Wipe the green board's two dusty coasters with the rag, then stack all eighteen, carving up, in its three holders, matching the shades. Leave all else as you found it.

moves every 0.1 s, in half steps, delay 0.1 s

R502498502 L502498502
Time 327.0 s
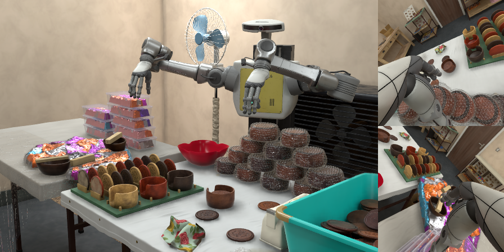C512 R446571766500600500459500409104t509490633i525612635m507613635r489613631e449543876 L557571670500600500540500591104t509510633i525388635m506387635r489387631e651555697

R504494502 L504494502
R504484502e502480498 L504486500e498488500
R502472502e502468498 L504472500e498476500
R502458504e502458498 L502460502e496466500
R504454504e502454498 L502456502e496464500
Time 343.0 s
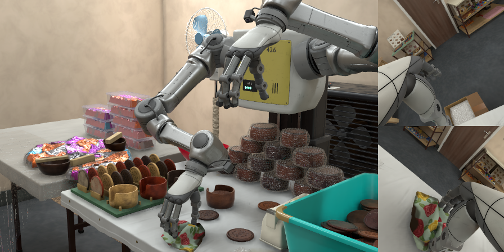C512 R496631541500600500431500427065t512509634i525593636m506589635r489589631e467573637 L527532478500600500570500571104t509510633i525388635m506387635r489387631e625516514

Rt501504500i500497500m500495500r500495500
Rt501504500m500495500r500495500
Rt501504500i500497500m500495500r500495500
Rt501504500i500497500m500495500r500495500
Rt501504500i500496500m500495500r500495500
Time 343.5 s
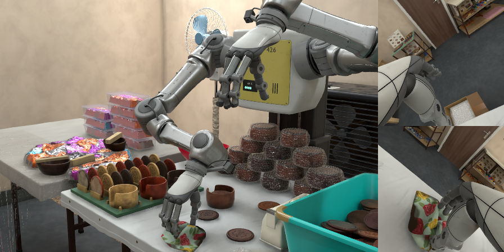C512 R496631541500600500431500427054t513515634i525589636m506581635r489581631e467573637 L527532478500600500570500571104t509510633i525388635m506387635r489387631e625516514

Rt501504500m500495500r500495500
Rt501504500i500496499m500495500r500495500
Rt501504500i500495499m500495500r500495500
Rt501504500i500495500m500495500r500495500
Rt501504500i500496500m500495500r500495500
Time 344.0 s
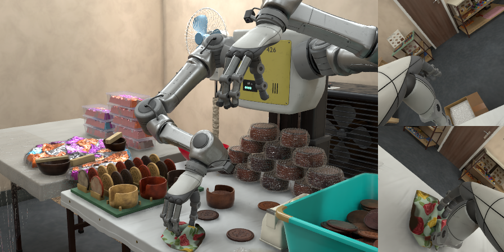C512 R496631541500600500431500427040t514521634i525582635m506573635r489573631e467573637 L527532478500600500570500571104t509510633i525388635m506387635r489387631e625516514

Rt501504500i500496500m500495500r500495500
Rt501504500i500495500m500495500r500495500
Rt501504500m500495500r500495500
Rt501504500i500495500m500495500r500495500
Rt501504500i500495500m500495500r500495500
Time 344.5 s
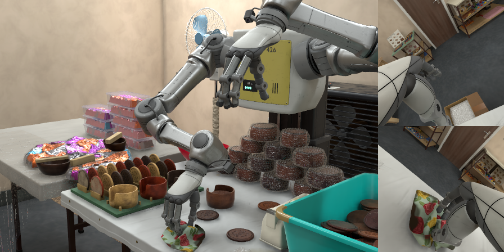C512 R496631541500600500431500427027t515527634i525576635m506565635r489565631e467573637 L527532478500600500570500571104t509510633i525388635m506387635r489387631e625516514

Rt501504500i500495500m500495500r500495500
Rt501504500i500495500m500495500r500495500
Rt501505500i500495500m500495500r500495500
Rt501505500i500495500m500495500r500495500
Rt501504500i500495500m500494500r500495500
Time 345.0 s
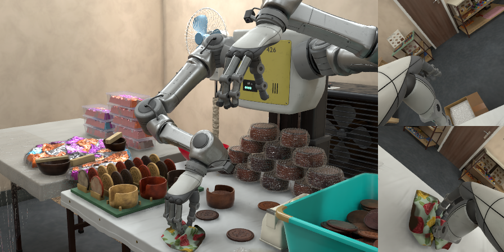C512 R496631541500600500431500427012t516534634i525568635m506557636r489557632e467573637 L527532478500600500570500571104t509510633i525388635m506387635r489387631e625516514

Rt501504500i500495500m500494500r500495500
Rt501504500i500495500r500496500
Rt501504500i500495500
Rt501504501i500494500
Rt501505500i500494500
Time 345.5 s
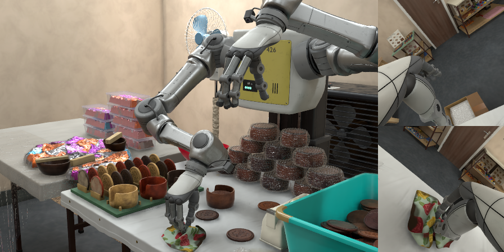C512 R496631541500600500431500427001t517539635i525560636m506552636r489552632e467573637 L527532478500600500570500571104t509510633i525388635m506387635r489387631e625516514

Rt501506500i500494500
Rt501507500i500494499
Rt501508500i500494499
Rt501506499i500497499m500497498
Rt502511496i498493498m500495497
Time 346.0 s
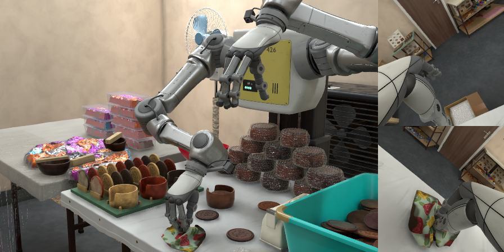C512 R496631541500600500431500427000t517541636i526555636m506554637r489552632e467573637 L527532478500600500570500571104t509510633i525388635m506387635r489387631e625516514

R500496504t502518494i497490497m500493497
R496472504t503521493i497489496m499493497
R492442506t503521493m499493496
R488414508t503521493e474460492
R484398510t503521493e470450491
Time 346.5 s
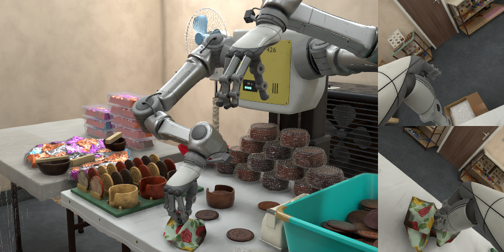C512 R494621542500600500431500427000t517542636i526554636m507553637r489552632e464568637 L527532478500600500570500571104t509510633i525388635m506387635r489387631e625516514

R474394514504504498500t503521493e468448495
R460400523510508496500t502520493e468448499
R443416535516514492500t502520493e464452509
R427434545520520490500t502520493e464458515
R417460552526522488500t502520493e468468521
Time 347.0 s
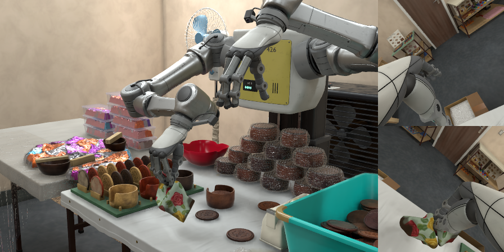C512 R482597549506599509425510435000t517542636i526554636m507553637r489552632e454556639 L527532478500600500570500571104t509510633i525388635m506387635r489387631e625516514

R415478554528524485500t502520493e472474523
R415490554528526485500t502520493e470464523
R415494556528526487500t502520493e462438523
R415496556526526488500t502520493e462428521
R413496556526526488500t502520493e466428523
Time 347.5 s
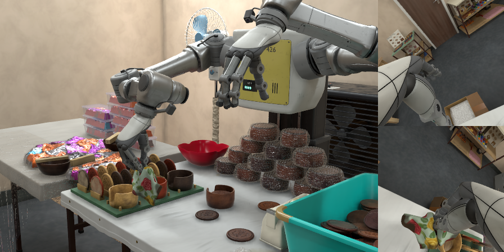C512 R460594564523593529415534459000t517542636i526554636m507553637r489552632e444543647 L527532478500600500570500571104t509510633i525388635m506387635r489387631e625516514

R413496556526524486500t502520493e476442514
R415494556526524486500t502520493e484450508
R413496560526524488500t502520493e488458510
R411498564524524490500t502520493e490458510
R409500568520520490500t502520493e490470514
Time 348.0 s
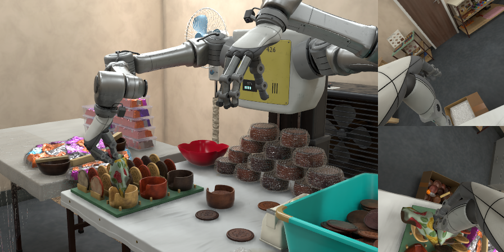C512 R437594580543580542415551490000t517542636i526554636m507553637r489552632e439529652 L527532478500600500570500571104t509510633i525388635m506387635r489387631e625516514

R411502572516516492500t502520493e488482518
R415506576512512496500t502520493
R419506578508508498500t502520493
R421506579t502520493
R428510581t502520493
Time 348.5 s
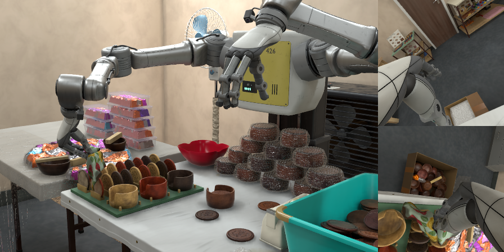C512 R414595600551573545417556503000t517542636i526554636m507553637r489552632e434527663 L526532478500600500570500571104t509510633i525388635m506387635r489387631e625516514

R437508571t502520493
R449506559t502520493
R471502535t502520493
R490500512t502520493
Rt502520493
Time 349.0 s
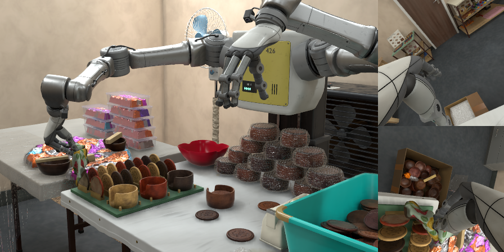C512 R403597612551573545417556503000t517542636i526554636m507553637r489552632e432528671 L526532478500600500570500571104t509510633i525388635m506387635r489387631e625516514

Rt502520493
Rt502520493
Rt502520493
R502498504t502520493
R504498504t502520493
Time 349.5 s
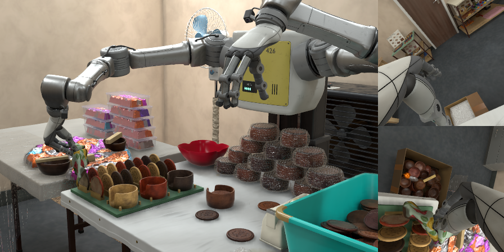C512 R403597612551573545417556503000t517542636i526554636m507553637r489552632e432528671 L526532478500600500570500571104t509510633i525388635m506387635r489387631e625516514

Rt502520493
Rt502520493
Rt502520493
Rt502520493
Rt502520493
